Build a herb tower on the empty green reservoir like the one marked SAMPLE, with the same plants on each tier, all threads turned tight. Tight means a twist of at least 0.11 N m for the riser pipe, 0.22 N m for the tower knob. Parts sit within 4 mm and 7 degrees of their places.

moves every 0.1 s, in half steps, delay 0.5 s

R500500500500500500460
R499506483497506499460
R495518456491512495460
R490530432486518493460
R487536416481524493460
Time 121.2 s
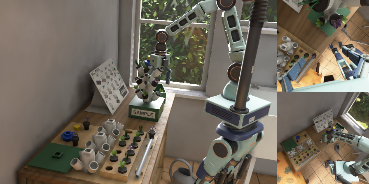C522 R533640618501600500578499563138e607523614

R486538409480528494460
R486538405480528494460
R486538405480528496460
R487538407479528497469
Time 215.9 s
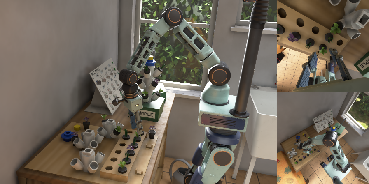C522 R505677562518598511452499588054e539545594

R500504500500500500500
R500500500
R500500500500500500483
hold
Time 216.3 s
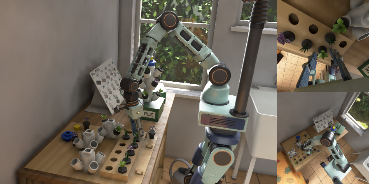C522 R507687563519598511452500588054e535550593

hold
hold
hold
hold
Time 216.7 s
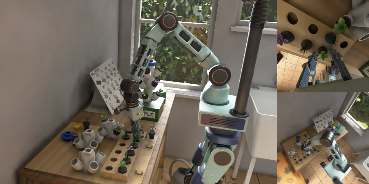C522 R507688563519598511452500588053e534551593

R500474500
R499448503
R497432510499500503500
R494432519496498508500
R487444541491498516500e561452540
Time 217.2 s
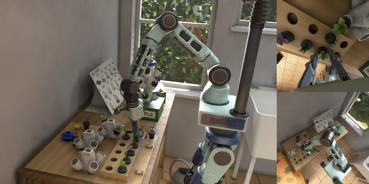C522 R507688563518598511452500588038e534550593

R478462558487496524500
R473480569484496527500
R474492571482496527500
R474504571483496529500
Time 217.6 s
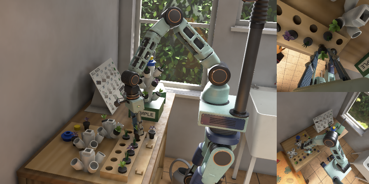C522 R507676565517598510452499588038e540545595

R474510571483496529500
R472516567483496529500
R474520566484496527500
R479520556486496522500
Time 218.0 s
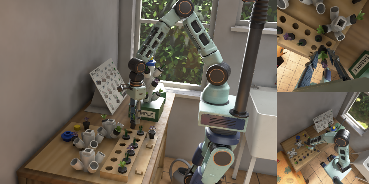C522 R502669577499600500450500586038e553535604

R483516542489498518500
R491510522493500511500
hold
hold
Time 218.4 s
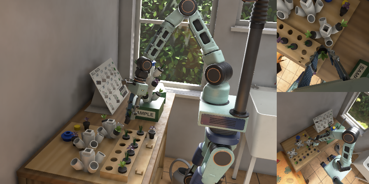C522 R496672592478596486447500585038e562534618

hold
hold
R492514496
R486528490
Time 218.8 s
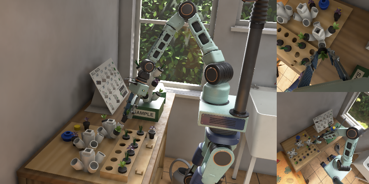C522 R494675600468592479446500584038e565540632

R480534486
R481532488
R484524491
R491518493
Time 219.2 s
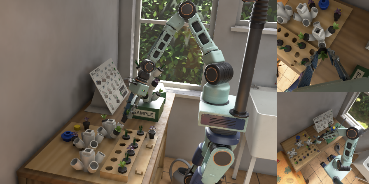C522 R494675600468592479446500584038e565540631

R494510496
R498502501500500500515
R500500500
hold
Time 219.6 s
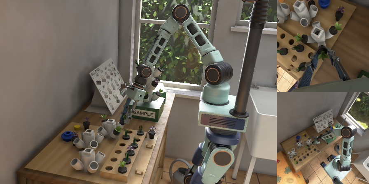C522 R490682597468592479446500584038e557543629

hold
hold
hold
R508476506
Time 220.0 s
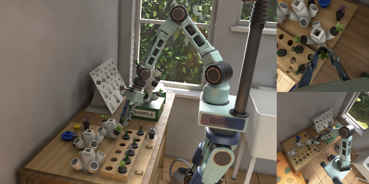C522 R488684597468592479446500584042e554545628

R517452511
R522438516
R523438507500498500500
R518446479498494501500
R514460449497488503500
